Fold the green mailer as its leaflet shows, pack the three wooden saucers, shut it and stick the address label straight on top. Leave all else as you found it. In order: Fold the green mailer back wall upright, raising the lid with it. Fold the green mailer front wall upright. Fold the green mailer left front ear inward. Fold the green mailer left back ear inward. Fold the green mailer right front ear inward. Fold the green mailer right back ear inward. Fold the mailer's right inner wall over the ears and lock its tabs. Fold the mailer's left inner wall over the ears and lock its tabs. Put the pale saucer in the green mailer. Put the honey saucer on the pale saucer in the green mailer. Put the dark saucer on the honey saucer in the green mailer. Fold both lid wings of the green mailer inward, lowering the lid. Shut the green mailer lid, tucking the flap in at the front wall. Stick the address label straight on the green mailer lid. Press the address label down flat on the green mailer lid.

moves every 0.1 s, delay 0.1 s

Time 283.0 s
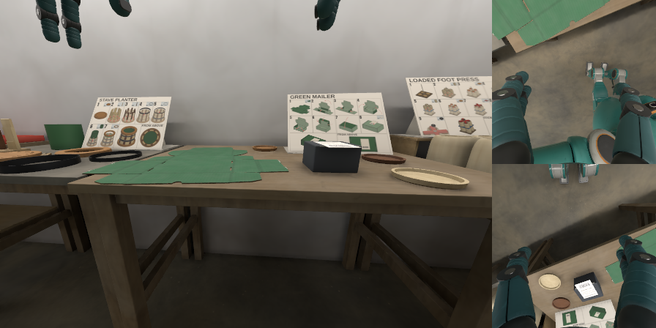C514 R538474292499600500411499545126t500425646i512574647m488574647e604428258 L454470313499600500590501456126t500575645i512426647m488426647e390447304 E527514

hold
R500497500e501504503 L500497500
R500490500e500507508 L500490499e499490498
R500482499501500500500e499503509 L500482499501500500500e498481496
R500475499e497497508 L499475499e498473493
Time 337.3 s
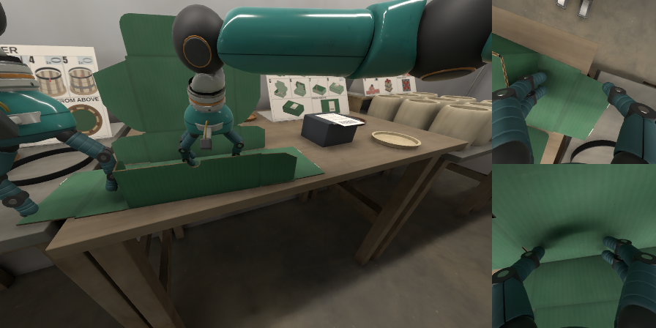C531 R482550340489593536402495483087t500447645i512550646m488550646e563494314 L434545303509599491419502442084t500552646i512452647m488450647e393444261 E485531

L529505505498500499500e518504517
Rt500506501 L525505500i500496500e515500512
Ri500498501 L521504497
L512503497
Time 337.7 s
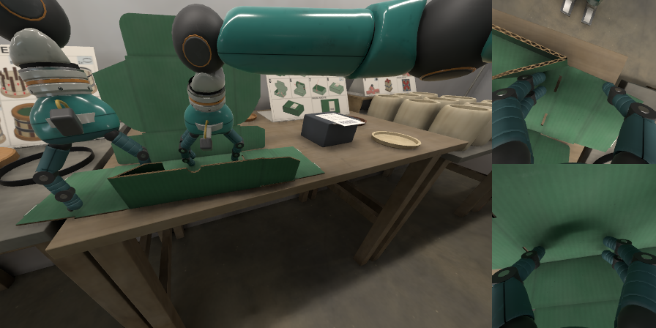C531 R482550340489593536402495483086t500447645i512551646m488550646e563494314 L448547307511599487419501442085t500552646i512450647m488450647e401447268 E485531

hold
Li500498500
Rt500507500
Li500499500
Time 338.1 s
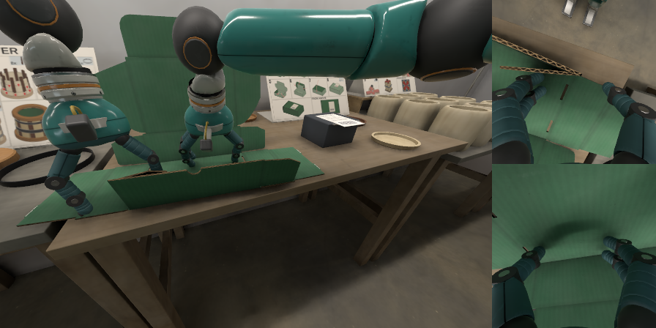C531 R482550340489593536402495483086t500447646i512551646m488550646e563494314 L451548306511599487419501442086t500552646i512448647m488450647e402447270 E485531

hold
Li500500499
L498500502
L489500509i500501500
Rt500507501 L478500515501499500500
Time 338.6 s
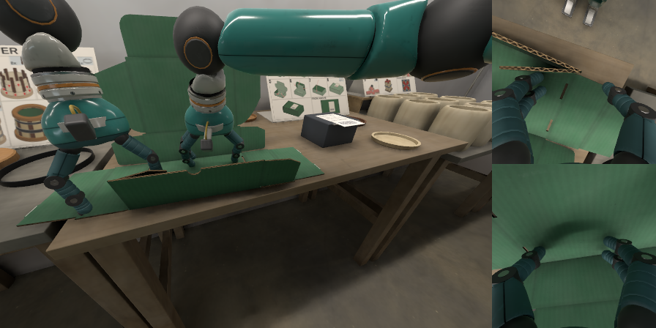C531 R482550340489593536402495483086t500448645i512551646m488550646e563494314 L451547306511599487419501442086t500552646i512448646m488450647e402447269 E485531

L467499512503496499500
L460498505505492498500i500501500
Ri500497501 L461499501505488497500e475495475
L466499500504486496500
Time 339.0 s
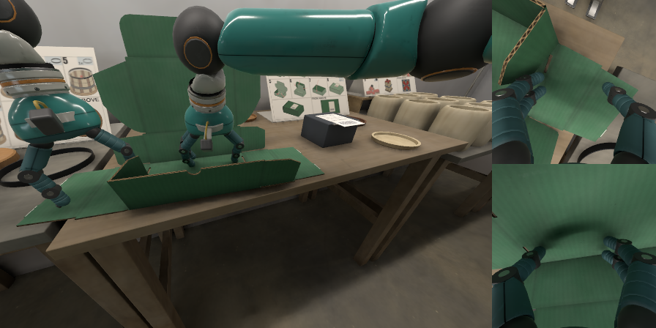C531 R482550340489593536402495483086t500448645i512551647m488550646e563494314 L436546310514599494424506435086t500552646i512449646m488450647e395448264 E485531

L472499501503484495500
L474500501502483495500
L476501501502483495500
L477501502502484495500
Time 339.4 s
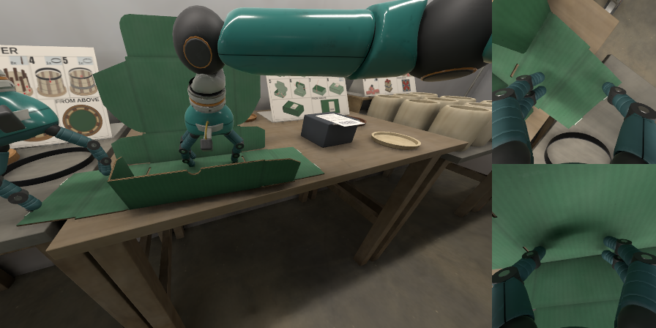C531 R482550340489593536402495483086t500448646i512551647m488550646e563494314 L426546310520598501440513421085t500552646i512449646m488450647e386447254 E485531

L478501504501484495500
L480500507500483495500
L485499519498484496500e502504505
L490498531494485497500e512506520
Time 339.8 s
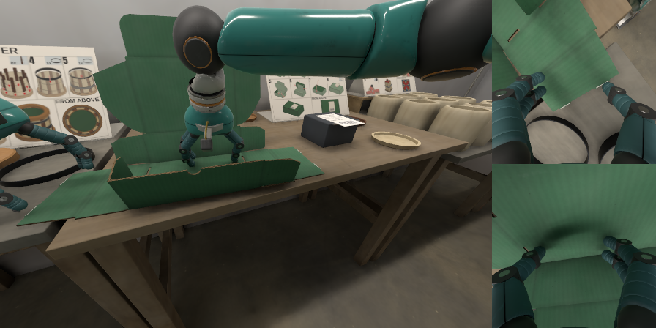C531 R482550340489593536402495483086t500448646i512551647m488550646e563494314 L416546312527596509465519408085t500552646i512449646m488450647e381449247 E485531

L495498539492487497500e518513529
L498498541493489498500e522515532
L505500535496494499500e522512528
L512501526
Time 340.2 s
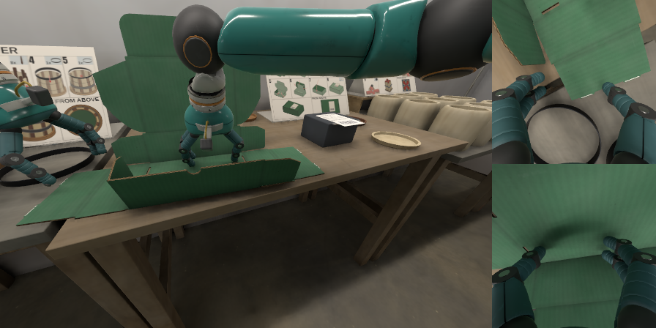C531 R482550340489593536402495483086t500448646i512551647m488550646e563494314 L414544328529596505483510402085t500552646i512449646m488450647e388454258 E485531

L510501514500499500500
hold
hold
L499501501
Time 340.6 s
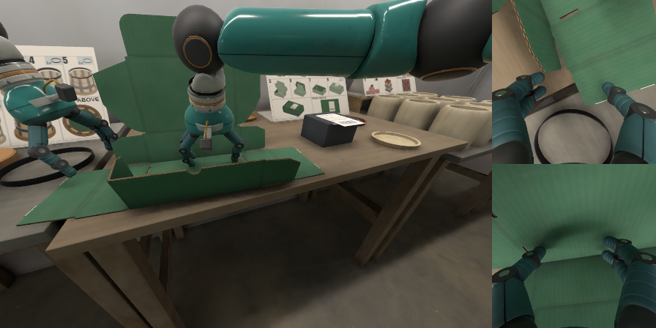C531 R482550340489593536402495483086t500448646i512551647m488550646e563494314 L417544333529596504484509402085t500552646i512449646m488450647e393456264 E485531

L501501502
L513502503
L524503502501501501500
L518502491503506505500
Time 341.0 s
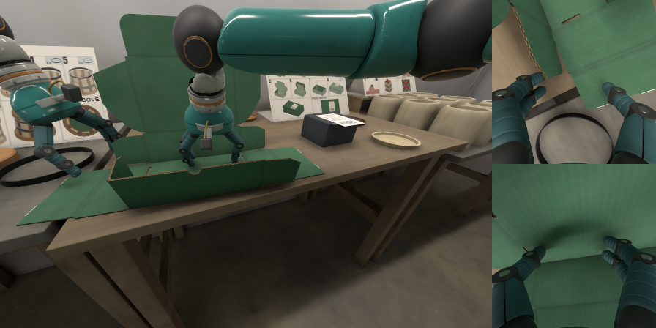C531 R482550340489593536402495483086t500448646i512551647m488550646e563494314 L421545333529596505484510402085t500552646i512449646m488450647e394456264 E485531

L505501479505510509500
L501500476506512510500e493475487
L504501479506513510500e499477493
L508502483505513511500
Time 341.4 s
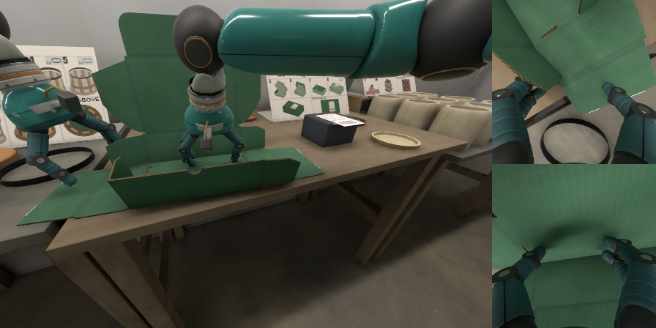C531 R482550340489593536402495483086t500448646i512551647m488550646e563494314 L424545326519598508470514405086t500552646i512448646m488450647e392449261 E485531

L511502486504513512500i500502501
Rt500506500i500497501 L517502491503514512500i500503501
L523504495503514511500
L527505501502513511500e520499517
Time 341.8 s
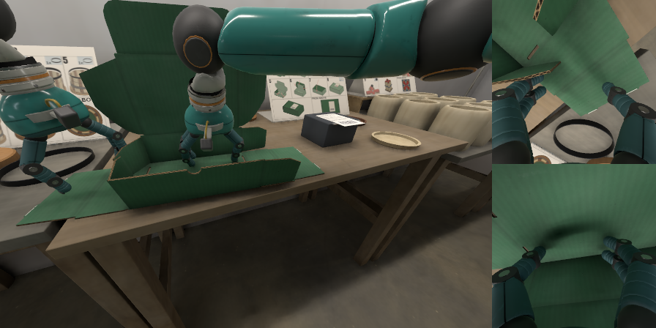C531 R482550340489593536402495483086t500448646i512551647m488550646e563494314 L430545320503599513448513416086t500552646i512449647m488449647e396441262 E485531

L528504506502512510500
L528504512501510509500
Rt500506501 L526504517501509508500
L522504518501506505500
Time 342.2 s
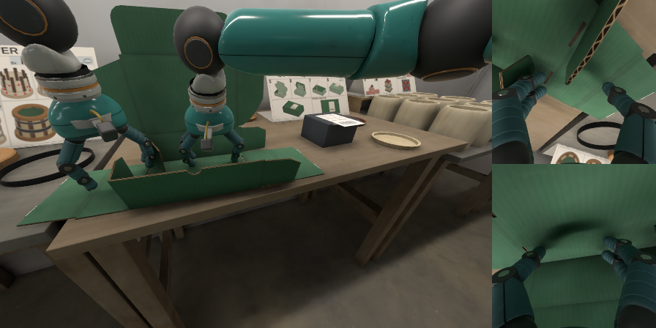C531 R482550340489593536402494483085t500448645i512551647m488550646e564494314 L441547323491598516433506426084t500552646i512451647m488450647e406441271 E485531

L517504515501503503500i500498500
L509502510501501502500
Lm500498500
hold
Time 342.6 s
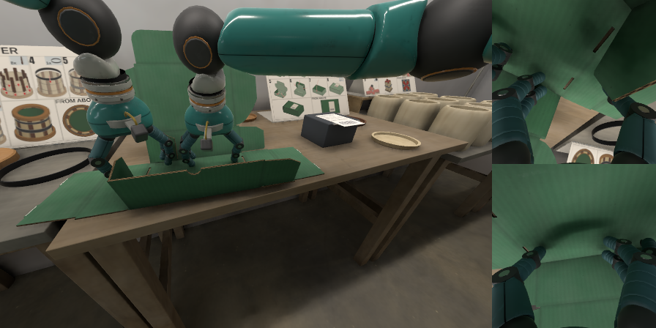C531 R482550340489593536402495483085t500448646i512551647m488550646e563494314 L447548328487598518430504429085t500552646i512450647m488451647e414443276 E485531

hold
Lm500498500
hold
Li500500499m500497499
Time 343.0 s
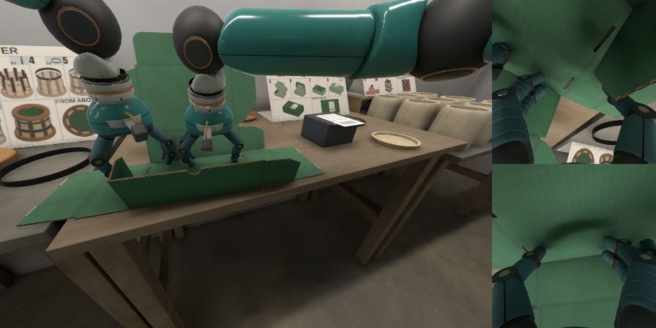C531 R482550340489593536402495483085t500448646i512551647m488550646e563494314 L447548328488598518430504429085t500552646i512449647m488450647e414443276 E485531

L499501499
L496499490499500499500
L493495482499501498500
Rt500505500 L491488483499505498500e485483486
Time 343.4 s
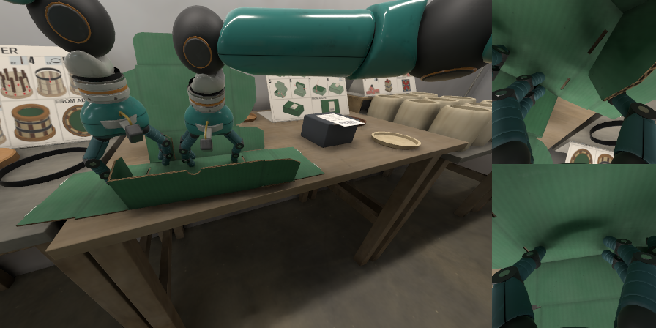C531 R482550340489593536402495483085t500448646i512551647m488550646e563494314 L446547325488598518430505429086t500552646i512450646m488448646e413442275 E485531

L491481489499509499500
L491473494499512500500m500501500
R500508500t500503500i500499500m500502500 L491469498499514501500m500501501
R501496500 L490469499499516501500
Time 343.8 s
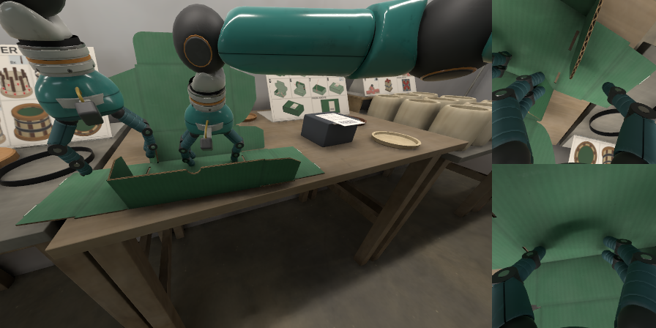C531 R482550340488593536402494483085t500448645i512551647m488551646e563494314 L442537320492598519420505440086t500552646i512450646m488448646e406435269 E485531

R504484499498500500500m500501500 L493471500498514500500
R518477496494501500500t500500501i500501500 L506482503497502499500m500501500
R534481491489502500500t500498500i500501500 L520494506495489497500e517498513
R545486488486502500500t500497500 L528502508494483497500
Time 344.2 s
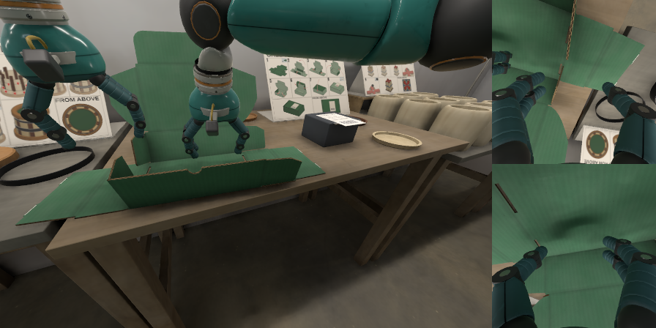C531 R488543339489595530401494484084t500450646i512550647m488552646e567491315 L443527321495599516415504448085t500552646i512450646m488449647e402430263 E485531

R547487487485502500500m500499500 L528502509495482497500
R547486485486503499500t500499500 L527502509495482497500
R545485484487504499500 L527502508495482497500
R545484483490506499500 L527503508495483496500
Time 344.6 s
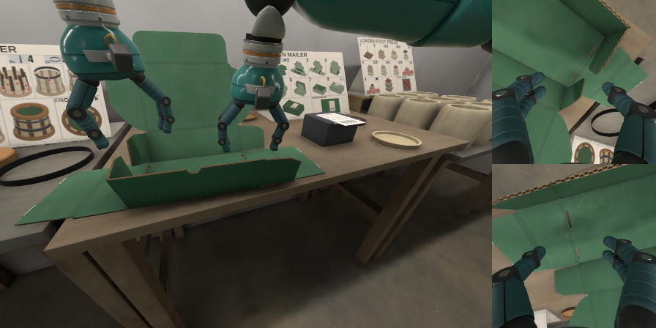C531 R505538333490599513401492489086t500448646i512551647m488551646e584487313 L453527324496600508429503430085t500552646i512450646m488450647e412432271 E485531

R544483481492507499500 L526504508495484496500e522508514
R542483479493507498500 L519512506496487498500
R540486478493507498500 L512521504498492499500
R536496474495506499500e535486481 L505531502499496499500
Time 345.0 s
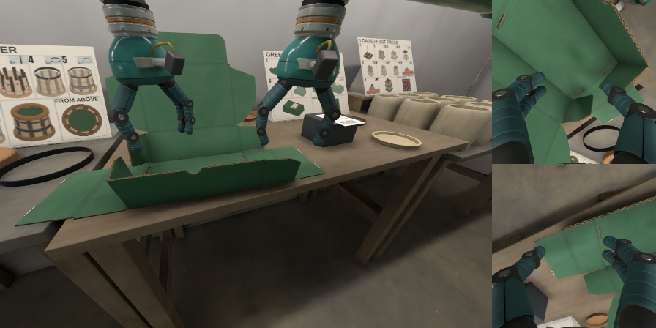C531 R526530324492600501400492501086t500448646i512551647m488551646e601482308 L464531327499600500449500414085t500552646i512450646m488450647e421435277 E485531

R530506471498505499500 L501536501
R520519473499503499500 L500538500
R511530477 L500537500
R505537482 L500527501
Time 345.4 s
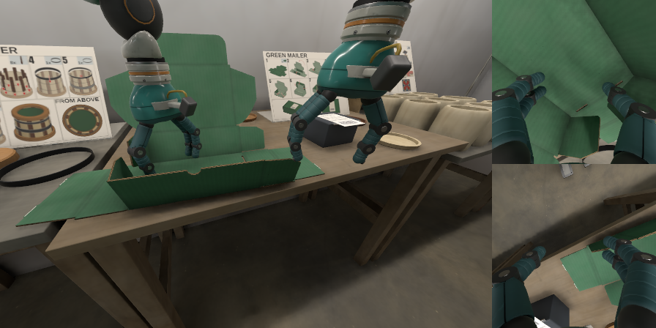C531 R537534313493600498400493507086t500448646i512551647m488551646e614479300 L465546328500600500450500413085t500552646i512450646m488450647e423445281 E485531

R503536486 L500517500e504509503
R501524491 L499510498e503503502
L499510498
Lm500499500
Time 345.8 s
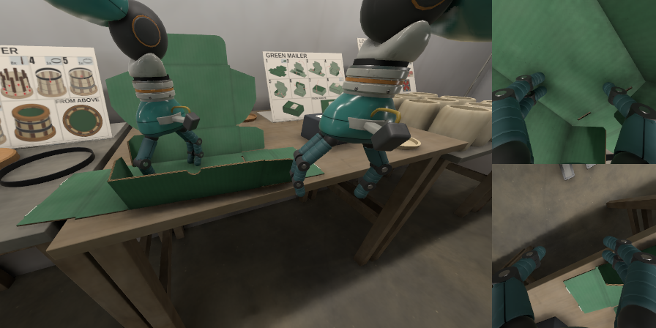C531 R538546308493600498400494507086t500448646i512551647m488551646e616485297 L465550329500600501450501413086t500553645i512450646m488450646e425449282 E485531

Li500499501m500498501
hold
Lt500498501
R501500502
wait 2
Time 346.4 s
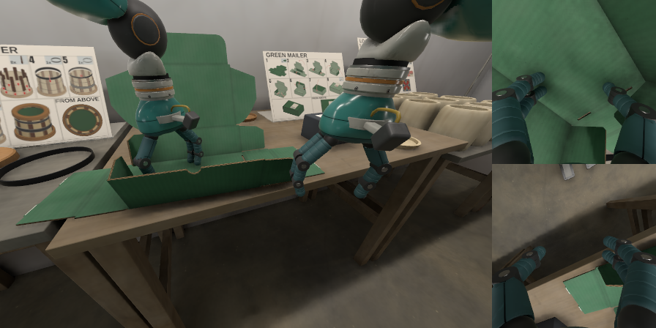C531 R538546308493600498400494507086t500448646i512551647m488551646e616485297 L465550328500600501450501413085t500553645i512450647m488450647e425448282 E485531

Lm500497501
Lm500497500
hold
R498503501500501500500 Lt500498500
R496507501500502500500
R497506511499502500500 Lm500496500
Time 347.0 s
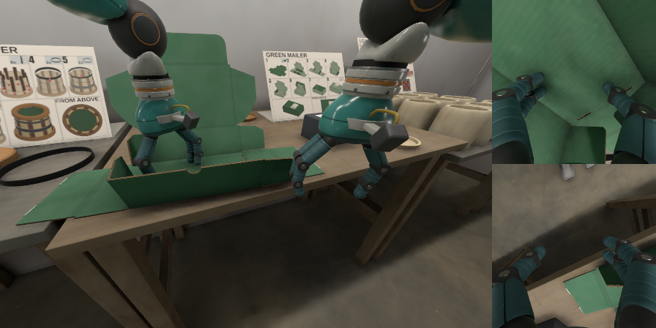C531 R538547308493600498401494508086t500448646i512551647m488551646e616485297 L465550328500600501450501413085t500552645i512449647m488450647e425448282 E485531

R501499529497501500500 Li500499501
R498493539496500500500 Lt500498501
R489492538496500499500
R478494531495500499500
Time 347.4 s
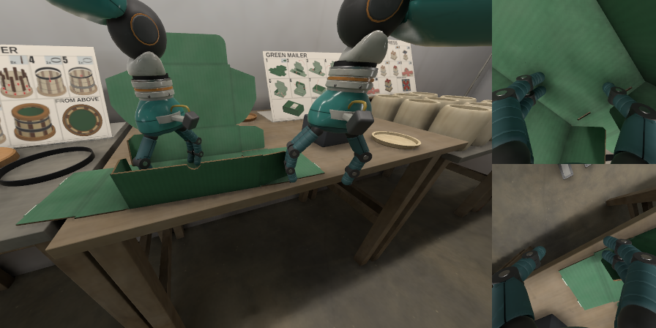C531 R537546317494600495401494509086t500448646i512551647m488551647e613486300 L465550328500600501450501413086t500552645i512449647m488449647e424448282 E485531

R471496525495500499500 Lt500497501m500499500
R467499517495500499500 Lm500502500
R465501509495500498500
R466503501496500499500
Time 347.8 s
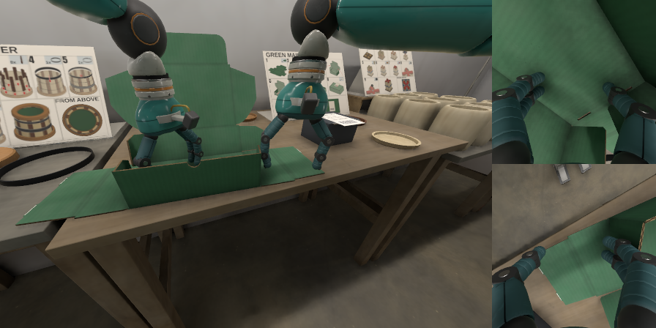C531 R526545328495599487401497510085t500448646i512550647m488550647e598488308 L465550328500600501450501413087t500552646i512450647m488447647e424449282 E485531

R468504494498500499500 Li500498500m500502500
R474506489
R480505487500500500500i500502500
R487503489i500503500
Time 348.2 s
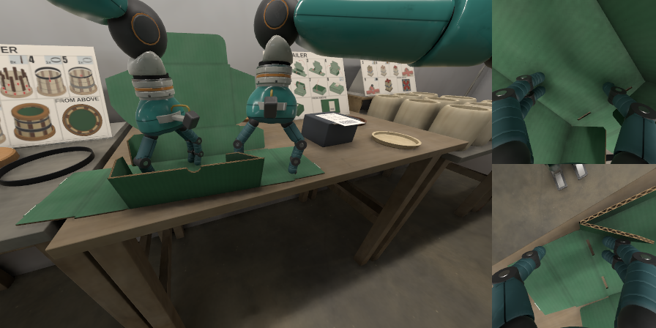C531 R512546325497599483400499510085t500448646i512549647m488550647e586492312 L465550328500600500450500413086t500552646i512450646m488448646e425449282 E485531

R493502494 Lt500496500
Lm500502500
R500501501i500502499 Li500498501
Ri500501499 Lt500496501
Lm500503501
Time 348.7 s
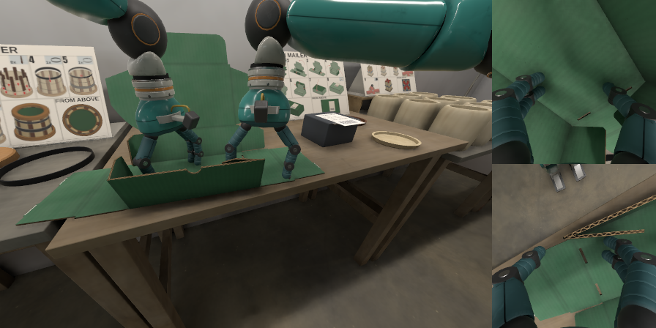C531 R510547322497599483400499510086t500448646i512551647m488550647e583493312 L465550328500600501450501413087t500552645i512449646m488448646e425449282 E485531

hold
hold
R503501508
R508501519501500500500i500499501
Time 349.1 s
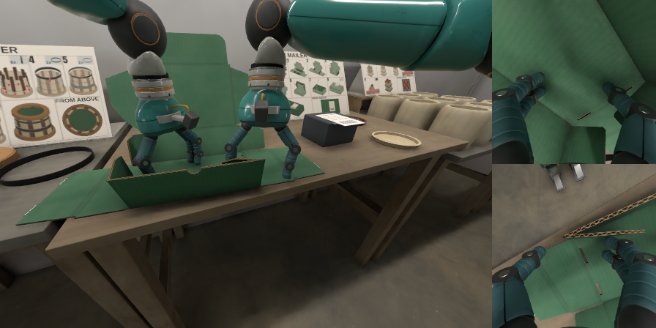C531 R510547322497599483400499510086t500448646i512552646m488550647e583493312 L465550328500600501450501413086t500552646i512449647m488449647e424448282 E485531

R516501527502502501500 Lm500502500
R526499526503506503500
R533499523502510505500i500499500
R532499519502513506500e534492488
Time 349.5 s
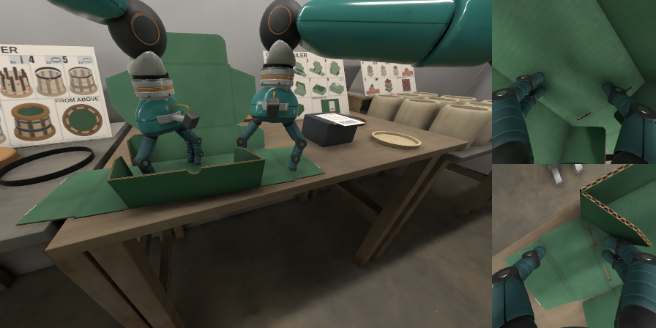C531 R516547331495599486401496514086t500448646i512551647m488550647e589491311 L465550328500600501450501413086t500552646i512449647m488449647e425448282 E485531

R528499516501515506500
R523499513500516506500
R521501511499517506500
R520501512500517505500 Lt500495500i500498500
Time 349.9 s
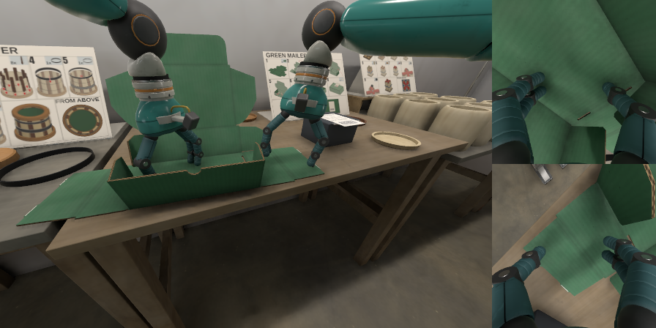C531 R528546339483598490407488534086t500448646i512551647m488550647e602489306 L465550328500600501450501413086t500552646i512449647m488450647e425449282 E485531

R518501513499517505500
R517501515498517505500
R509501522497516504500
R497502532495516501500 Lt500496501
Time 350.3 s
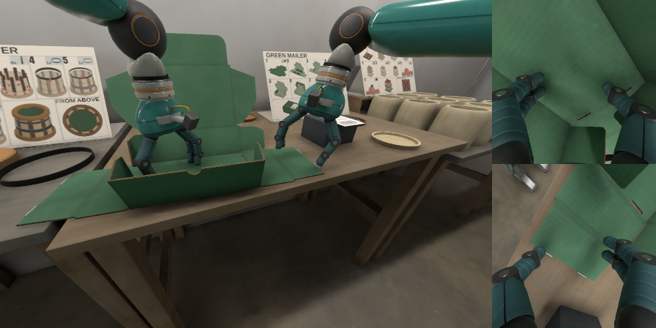C531 R536546344473596494420482557086t500448646i512551647m488550647e610489301 L465550328500600501450501413086t500552645i512449646m488449646e425449282 E485531

R486502539493514499500
R481503542492512498500
R479502536494509499500
R476502525
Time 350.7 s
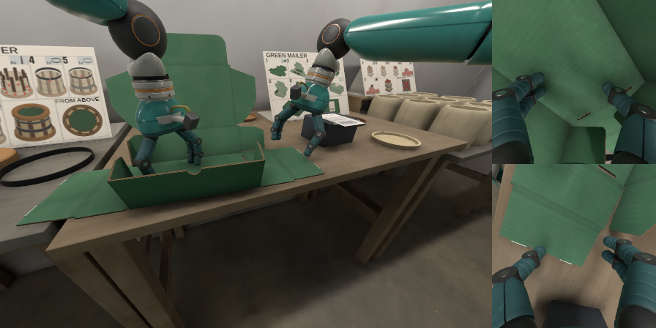C531 R532547359472595490434488574086t500448646i512551647m488550647e597490308 L465550328500600501450501413086t500552645i512449646m488449646e425449282 E485531

R481502513500501499500
R490501506
hold
R500501501 Lm500502501
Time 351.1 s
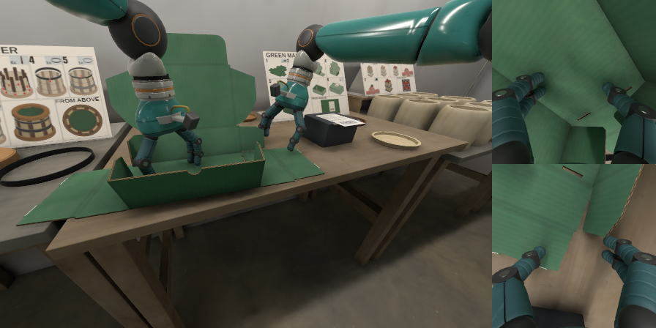C531 R525547366472595489436491577086t500448646i512551647m488550647e585490312 L465550328500600501450500413086t500552645i512449646m488449646e425449282 E485531

Lt500495501
hold
Li500499501
R500502501
hold
R500502501 Lm500501501
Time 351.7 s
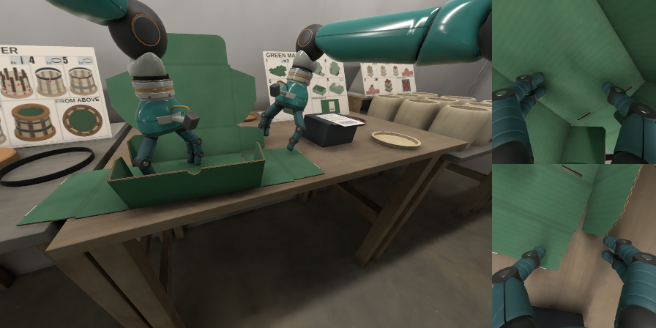C531 R525547366472596489436490577086t500448646i512551647m488550647e585490312 L465550328500600501450501413085t500552646i512449647m488449647e425449282 E485531

hold
hold
R487502496
R477502490501499500500 Lm500501500
R488499484505495497500
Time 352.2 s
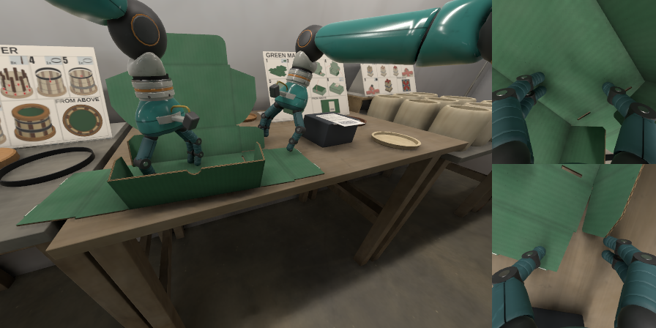C531 R524548366472596489437490577086t500448646i512551647m488550647e584490312 L465550328500600501450501413085t500552646i512449647m488450647e425449282 E485531

R507497480509490495500
R513496479511488494500e529493492
R509497479510487493500 Lt500495500
R503496481509487492500 Li500499500
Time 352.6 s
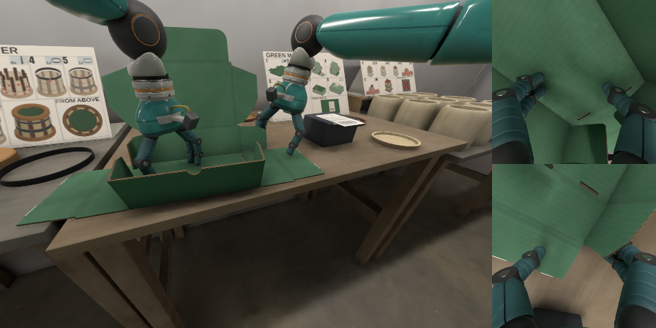C531 R522547358478597496429486569086t500448646i512551646m488550647e592490310 L465550328500600501450501413085t500552646i512449647m488450647e425449282 E485531

R498497481509487492500
R489498483508486492500i500499500
R481499484508486492500
R474501487507487492500
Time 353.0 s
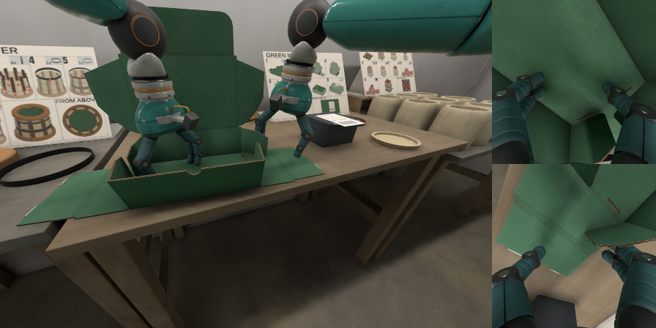C531 R522545349489599508414487549086t500448646i512551647m488550647e595488310 L465550328500600501450501413085t500552645i512449647m488449647e424449282 E485531

R470503490506488492500
R469504495506489493500
R470505501505491494500
R473506505503494496500i500501500
